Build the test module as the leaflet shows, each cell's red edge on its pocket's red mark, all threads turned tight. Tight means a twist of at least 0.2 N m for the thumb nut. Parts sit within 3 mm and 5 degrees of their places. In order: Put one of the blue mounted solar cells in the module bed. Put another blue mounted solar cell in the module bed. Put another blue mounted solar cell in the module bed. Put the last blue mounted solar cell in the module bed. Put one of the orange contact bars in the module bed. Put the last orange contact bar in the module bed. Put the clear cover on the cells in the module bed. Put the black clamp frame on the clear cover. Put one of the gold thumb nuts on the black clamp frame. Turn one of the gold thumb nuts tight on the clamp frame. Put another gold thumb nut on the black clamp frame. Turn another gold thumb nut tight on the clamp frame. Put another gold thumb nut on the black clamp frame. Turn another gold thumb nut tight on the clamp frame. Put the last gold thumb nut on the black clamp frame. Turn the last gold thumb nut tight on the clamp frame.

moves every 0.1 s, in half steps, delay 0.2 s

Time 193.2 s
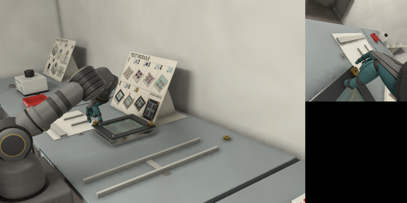C517 R428624599500600500427500568038t513505604i513574605m506536562e444559507

R501482498
R501474498
R501474498
R501480498
hold
hold
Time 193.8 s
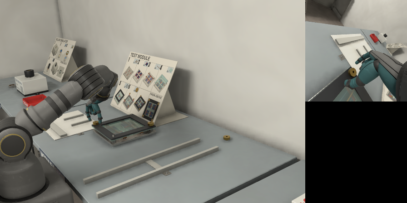C517 R428621599500600500427500568038t513505604i513574605m506536562e443558507

hold
hold
R502500507
R503502512
R503502512
R502502507
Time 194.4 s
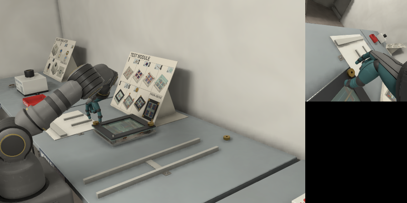C517 R428620599500600500427500568038t513505604i513574605m506536562e443557507

hold
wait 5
R501506498
R501514498
R501522498
R501524498
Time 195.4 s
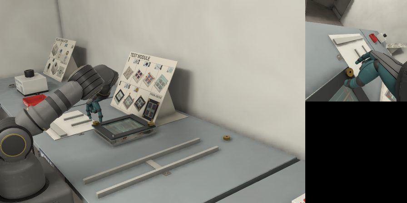C517 R428620601500600500427500568038t513505604i513574605m506536562e443558509

hold
hold
R501502498
hold
R501500498
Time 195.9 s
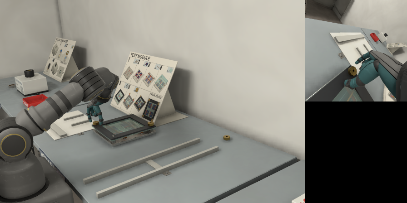C517 R428624601500600500427500568038t513505604i513574605m506536562e443560509

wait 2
R501498498502486501500t500505500i500494500
R501498498502474501500t500510500i500489500
R501498498500464500500t500511500i500488500
R501498498500462500500t500510500i500488500
R501498498500472500500t500509500i500488500
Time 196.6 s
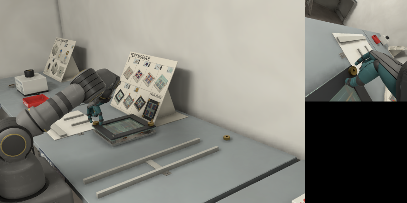C517 R428624601500600500422500562028t513511604i513566605m506536562e444561510

Rt500509500i500489500
Rt500510500i500499500
Rt500503499i501494498
R502500497t501514495i503480492m500500499
Rt503527487i506466483m500500497
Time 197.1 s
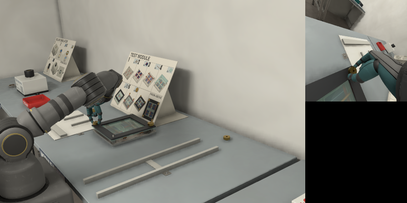C517 R428624601500600500413500550012t513522605i512557606m506536562e443565514

Rt504535482i508461477
Ri508463478m500500497
Ri508462478m500500497
hold
Rm500500497
hold
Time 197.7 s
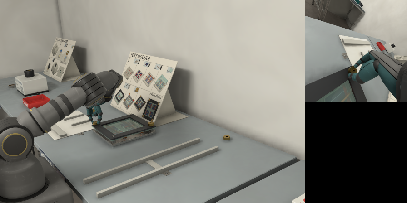C517 R428624601500600500413500550009t513524604i513555605m506537558e443565514

hold
Ri508461477m500500498
R501498498500508500500
R501498498500516500500e505492487
R501498498500526500500i508461477m500501499
R501498498500534500500
R501498498500540500500
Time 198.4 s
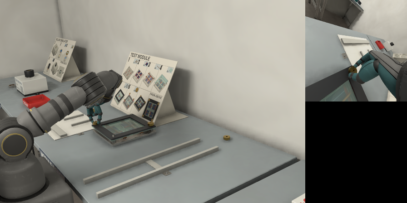C517 R428624601500600500416500554009t512524604i513555605m506537554e443565513

R501498498500544500500
R502498497500544500500
R504498498500544500500t509534483m500500499
R504498498500544500500
R506498499501544498500
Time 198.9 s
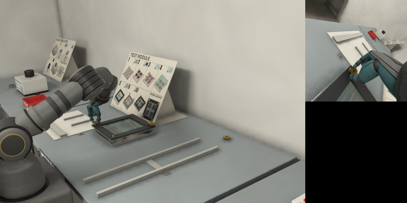C517 R428624601500600500434500575009t508524603i514554605m506537553e444559508

R504498498501544498500t512534482
R506498499500546500500
R504498498500546500500
R504498498500544500500
R504498498500534500500
